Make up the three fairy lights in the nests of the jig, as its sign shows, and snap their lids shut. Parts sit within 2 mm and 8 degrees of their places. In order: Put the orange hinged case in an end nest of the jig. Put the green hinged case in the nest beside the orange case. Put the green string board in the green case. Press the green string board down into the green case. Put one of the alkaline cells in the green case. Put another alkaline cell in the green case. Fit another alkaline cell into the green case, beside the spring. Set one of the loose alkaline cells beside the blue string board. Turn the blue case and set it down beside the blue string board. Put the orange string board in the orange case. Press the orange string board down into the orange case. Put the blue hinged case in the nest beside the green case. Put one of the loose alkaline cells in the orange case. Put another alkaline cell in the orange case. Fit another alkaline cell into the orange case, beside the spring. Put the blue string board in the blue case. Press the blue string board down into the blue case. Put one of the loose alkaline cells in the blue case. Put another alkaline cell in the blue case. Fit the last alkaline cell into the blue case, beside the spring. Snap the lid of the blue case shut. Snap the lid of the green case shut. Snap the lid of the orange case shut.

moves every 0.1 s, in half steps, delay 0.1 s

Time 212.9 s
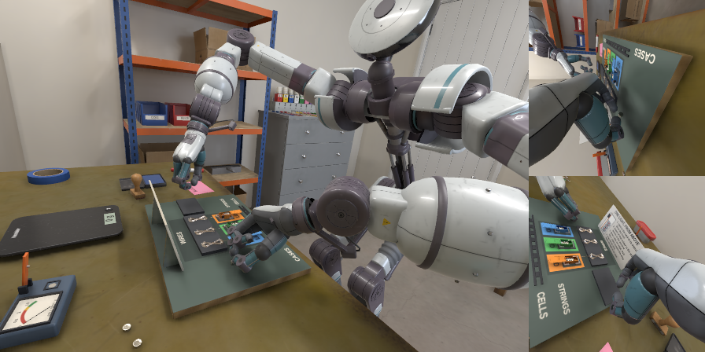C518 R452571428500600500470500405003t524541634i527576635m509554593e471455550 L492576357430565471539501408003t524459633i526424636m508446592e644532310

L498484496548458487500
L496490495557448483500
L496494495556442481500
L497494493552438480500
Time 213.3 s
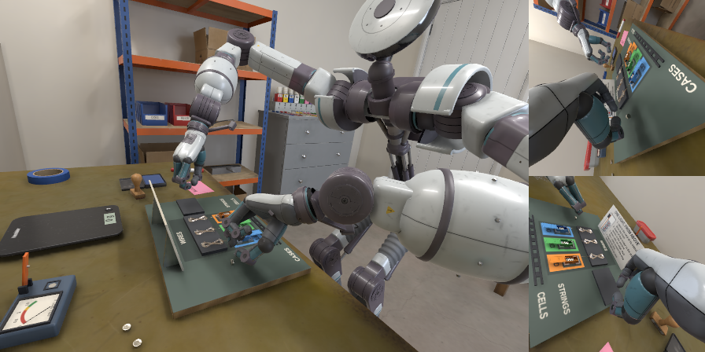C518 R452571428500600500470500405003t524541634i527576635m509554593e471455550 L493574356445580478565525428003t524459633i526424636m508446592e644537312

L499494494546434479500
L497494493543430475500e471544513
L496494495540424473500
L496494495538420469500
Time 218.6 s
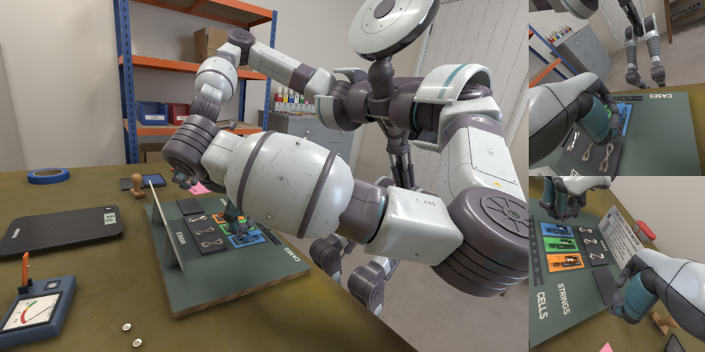C518 R452571428500600500470500405003t524541634i527576635m509554593e471455550 L498574381510599506444511418000t524453633i527433636m509445579e575533326

L505512515506552499500e452434510
L502522508503526499500e474454505
L503518502501510498500
hold
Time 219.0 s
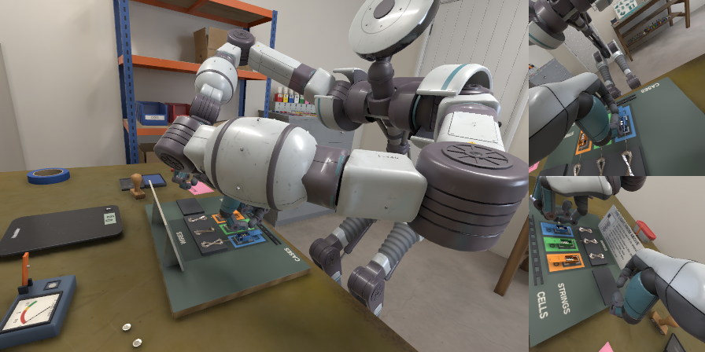C518 R452571428500600500470500405003t524541634i527576635m509554593e471455550 L499577384511599506421513441000t524453633i527433636m509445579e569523327

L500500500
hold
hold
hold
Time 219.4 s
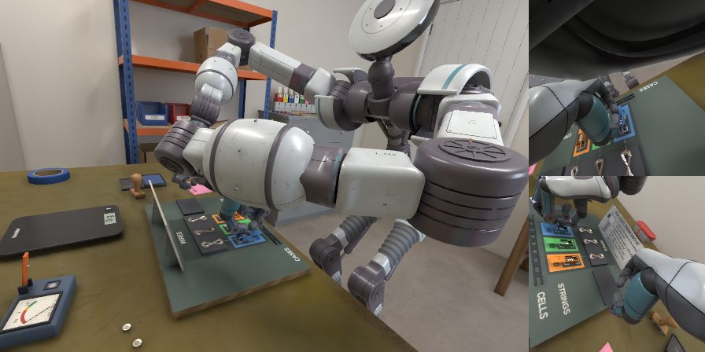C518 R452571428500600500470500405003t524541634i527576635m509554593e471455550 L499577384512599507420514441000t524453633i527433636m509445579e568523327

L499504502499496502500e502492497
L499508502498492503500e504484493
L497506501e504478493
L498502499498498503500e500482496
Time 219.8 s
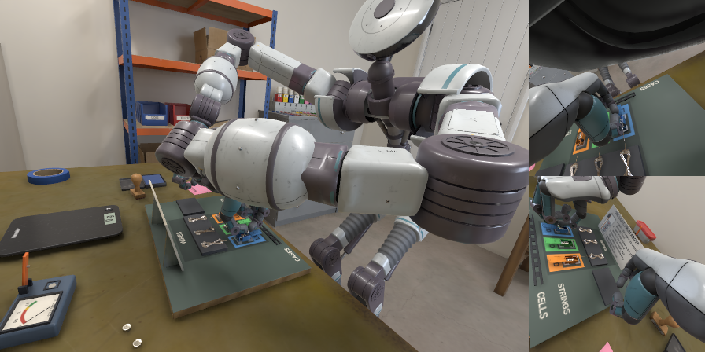C518 R452571428500600500470500405003t524541634i527576635m509554593e471455550 L498578384511599506422512438000t524453633i527433636m509445579e569520326

L500504500495500509500e508484491
L503504502492500516500e518486485
L504504500491500518500
L503504502493500515500
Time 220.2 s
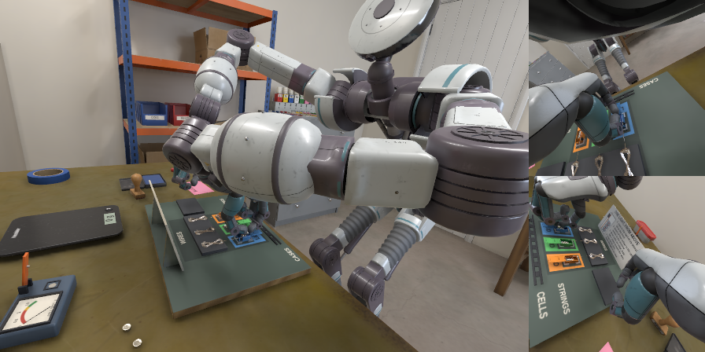C518 R452571428500600500470500405003t524541634i527576635m509554593e471455550 L498579384502600501421502438000t524453634i527433636m509445579e571517324

L502504501495500509500
L502504501
hold
Lt501495497i501505497m500499499
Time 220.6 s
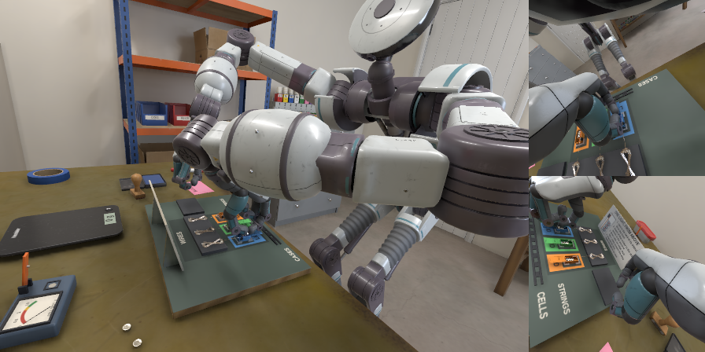C518 R452571428500600500470500405003t524541634i527576635m509554593e471455550 L498580384498600498422497438000t524453633i527433636m509445579e573517323

L500500500t500498499i500502499m500499500
Lt500501500i500499500m500501500
Lm500501501
Lt500502500i500498500
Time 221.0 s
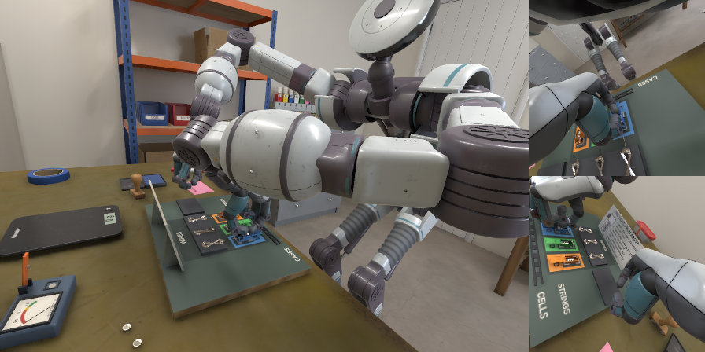C518 R452571428500600500470500405003t524541634i527576635m509554593e471455550 L498580384498600499421498438000t524454633i527432636m509445579e573517323

Lt500503500i499495500m500500504
Lt500506500i499493500m500500507
Lt500504500m500500507
Lm500500508
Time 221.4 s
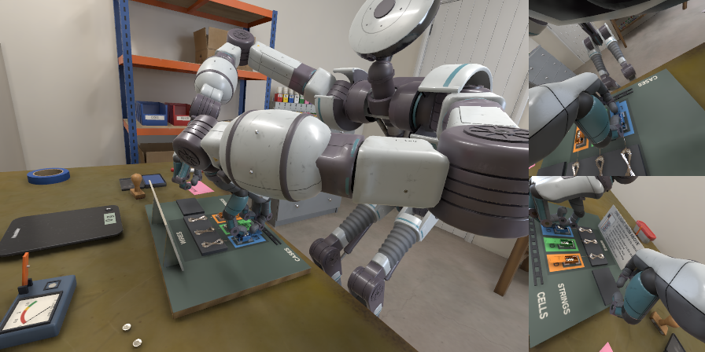C518 R452571428500600500470500405003t524541634i527576635m509554593e471455550 L498580384498600499421498438002t524459633i527426636m509445586e573517323

Lm500500506
Lm500500505
hold
hold
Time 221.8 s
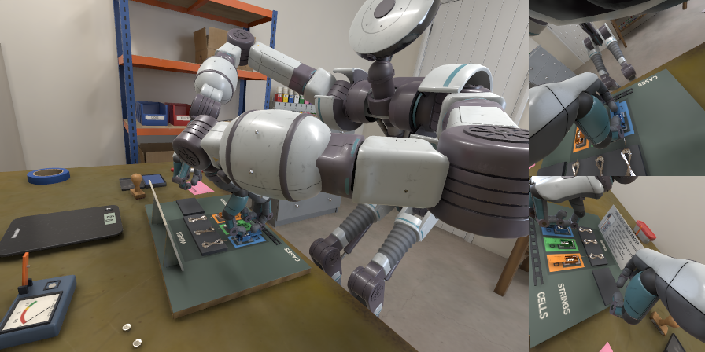C518 R452571428500600500470500405003t524541634i527576635m509554593e471455550 L498580384498600499421498438003t523459633i526425636m509446592e573517323

L500492500501500498500
L500486500503500495500
L504488505506500490500
L509496508509500485500
L507506507507500488500
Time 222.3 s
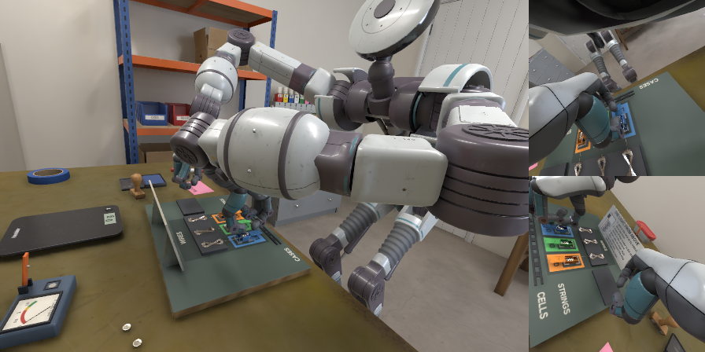C518 R452571428500600500470500405003t524541634i527576635m509554593e471455550 L499578385503600502421503438003t524459633i526425636m509446592e571518324

L503510502
L502512501
L500512500
hold
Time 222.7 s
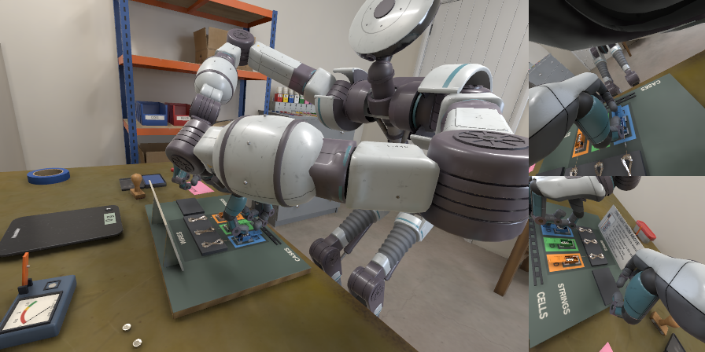C518 R452571428500600500470500405003t524541634i527576635m509554593e471455550 L500579386507600504422508438003t524459633i526425636m509446592e571520324

hold
Lt501500500
hold
L500498500t501501500i500498499
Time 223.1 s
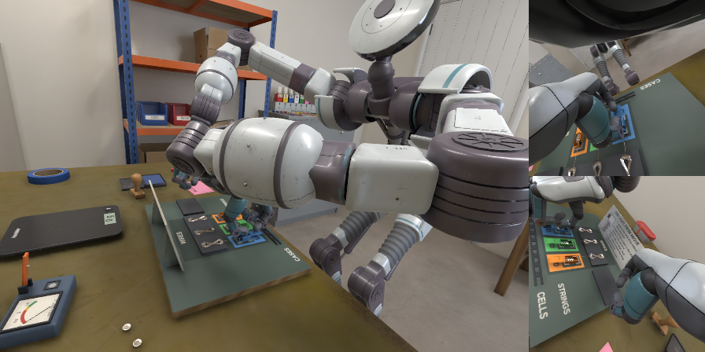C518 R452571428500600500470500405003t524541634i527576635m509554593e471455550 L500580386507600504422508438003t524459633i526425636m509446592e571520325

L500486500500498500500t500505500i499495499e499486497
L502474501498492499500t500506500
L502472501498476499500t500504500
L504482500497456498500
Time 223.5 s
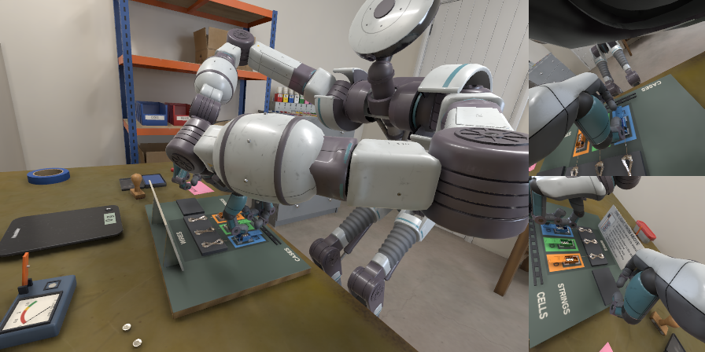C518 R452571428500600500470500405003t524541634i527576635m509554593e471455550 L500577386507600503424507435010t524463633i526420635m509446592e572517323

L506490499496432500500e561496465
L507492500494416501500e584490455
L510492499494406501500e597490454
L511494502494404501500e602492457
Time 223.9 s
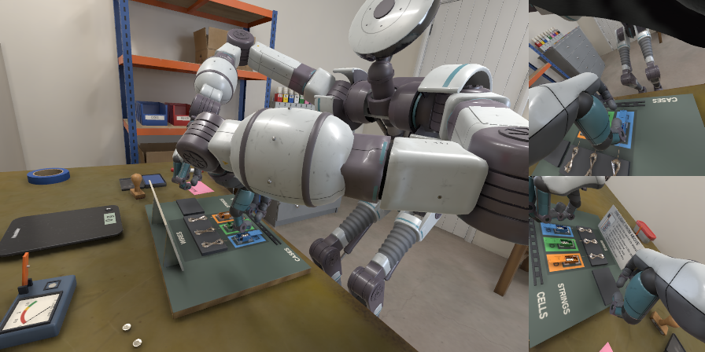C518 R452571428500600500470500405003t524541634i527576635m509554593e471455550 L501574386506600502463504407010t524464633i526420635m509446592e587516316

L511494502496404502500e604488461
L511494502496408502500e601482466
L510494499498416503500e592480472
L509498501498428503500e570482482
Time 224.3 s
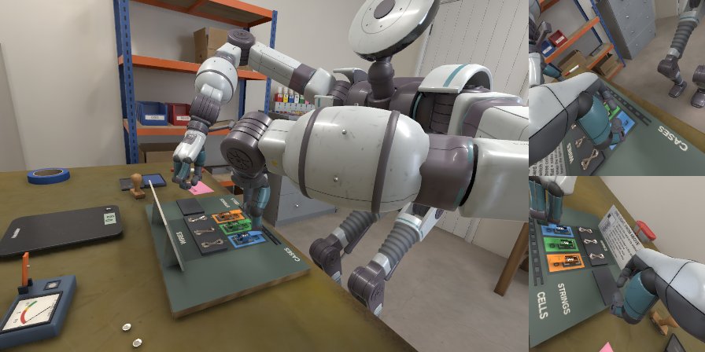C518 R452571428500600500470500405003t524541634i527576635m509554593e471455550 L503573386504600501528499404011t524464633i526420635m509446592e605512309

L506510501501450503500e550492488
L503520502501474503500
L502520501
L500508500
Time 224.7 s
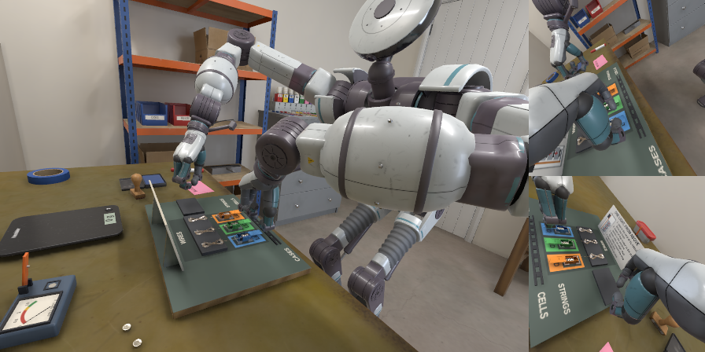C518 R452571428500600500470500405003t524541634i527576635m509554593e471455550 L504576386503600501555499417011t524464633i526420635m509446592e612511307

L500500500500500500500
hold
hold
L500512500
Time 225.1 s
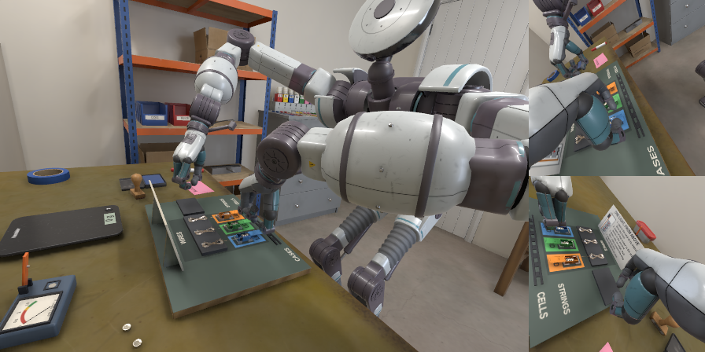C518 R452571428500600500470500405003t524541634i527576635m509554593e471455550 L504576386503600501555500417011t524464633i526420635m509446592e612511307

L499524502
L499526502
L498520499
hold
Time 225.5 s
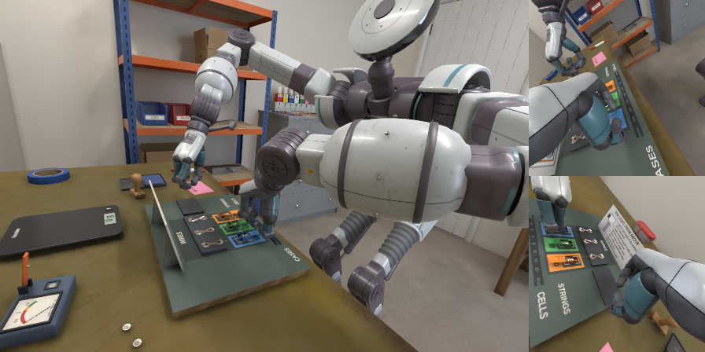C518 R452571428500600500470500405003t524541634i527576635m509554593e471455550 L504580386503600501555499417011t524464633i526420635m509446592e611514308

L500506500
hold
Lt500496500i501503500
Lt500494500i501504500
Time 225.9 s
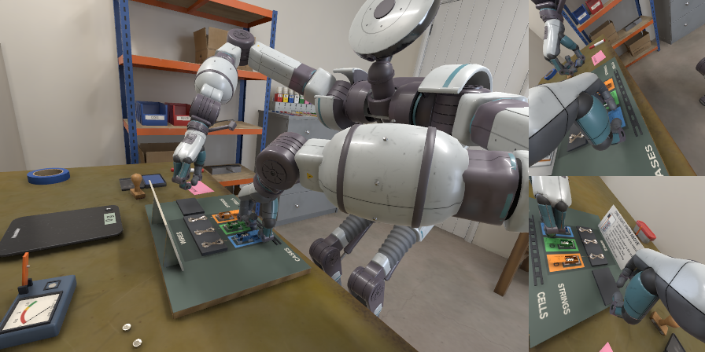C518 R452571428500600500470500405003t524541634i527576635m509554593e471455550 L504581386503600501555500417010t524463633i526420635m509446592e611514308

Li501504500
Li500504500
Li500504500
Lt500498500i500504500
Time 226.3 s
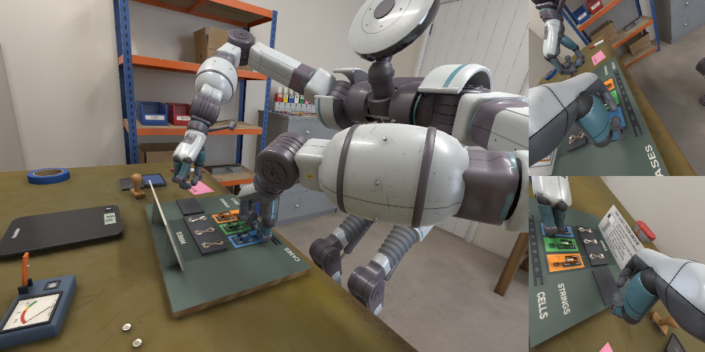C518 R452571428500600500470500405003t524541634i527576635m509554593e471455550 L504581386503600501555500417002t524458633i527426635m509446592e611514308

Lt500502500i499500500
Lt500499499i500501499m500500498
Lm500501496
Lt500497499i500503499
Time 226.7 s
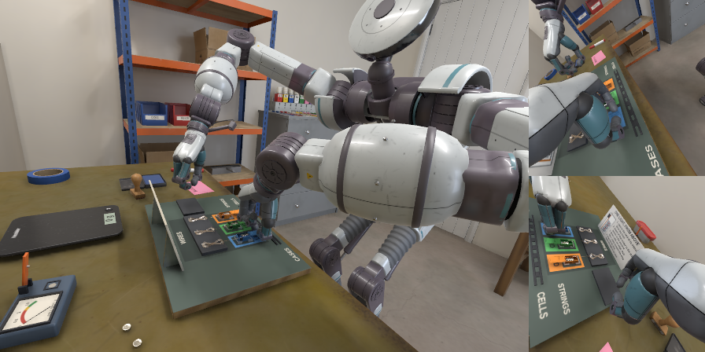C518 R452571428500600500470500405003t524541634i527576635m509554593e471455550 L504581386503600501555500417002t524459633i527426635m509446591e611514308

Lm500500496
Lm500500496
Lm500500496
L500498500503500495500m500500497
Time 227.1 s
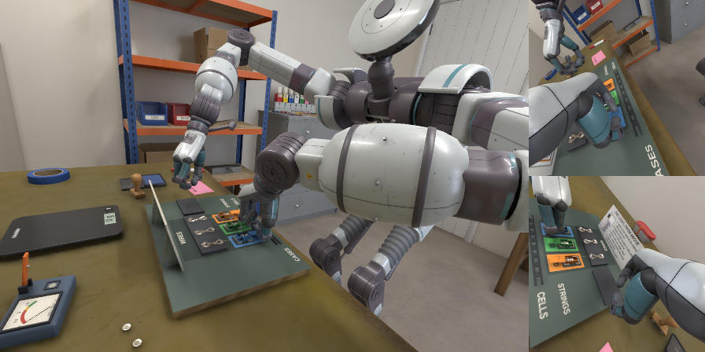C518 R452571428500600500470500405003t524541634i527576635m509554593e471455550 L504581386503600501555500417001t524458633i527427635m509446586e611514308

L498496499508500486500m500499498
L495496497517500468500e461504509
L491494495529500450500
L487492494536500438500e422522525
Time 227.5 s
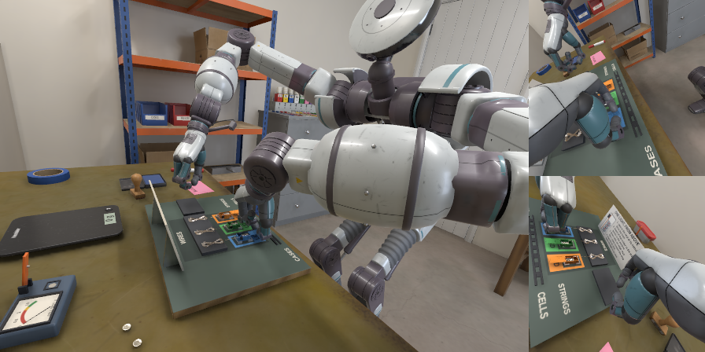C518 R452571428500600500470500405003t524541634i527576635m509554593e471455550 L504580386522597513555498416002t524458633i527427635m509445584e604515310

L488492493539500432500e416530530
L488494493535500439500e426528529
L491498495526500455500
L495500497514500473500t500499500i500501500
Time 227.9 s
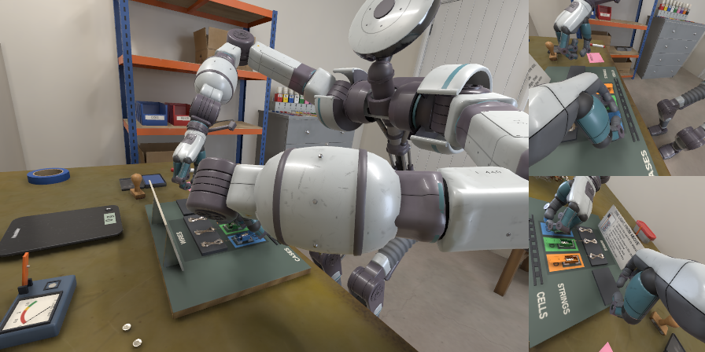C518 R452571428500600500470500405003t524541634i527576635m509554593e471455550 L504578386557575534554497416002t524458633i527427635m509445584e590521315

Lt500501500i500501500
Li500499500
Lt500501500
Lt500501500i500498500
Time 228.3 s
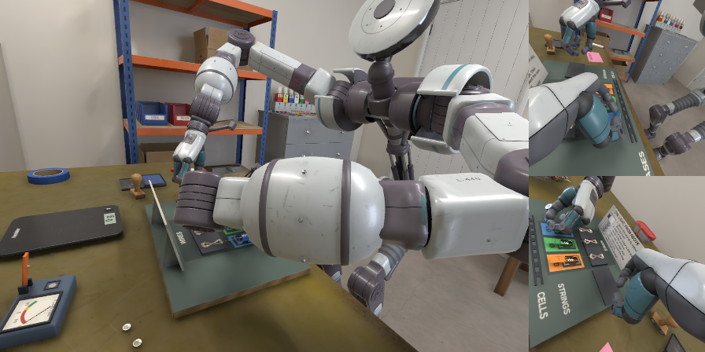C518 R452571428500600500470500405003t524541634i527576635m509554593e471455550 L503577386561571536554496416003t524459633i527427635m509445584e588522316

Lt500502500i500498500
Lt500505500i499494500m500500503
Lt500504500m500501506
Lm500500507
Lm500500505
